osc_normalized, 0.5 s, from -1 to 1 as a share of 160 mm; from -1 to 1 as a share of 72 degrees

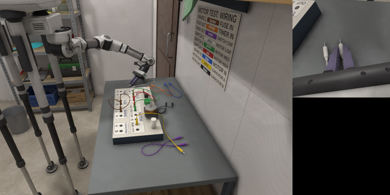R 626 182 16, -69 -41 -59, -51 86 0, 10. Base. Camera 595 -1120 636, 9 86 -50, 99 -11 -1

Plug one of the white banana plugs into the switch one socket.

[-0.004, -0.012, 0.120, -0.025, -0.032, -0.014, 1.00, 0.000, 0.000, 0.000]
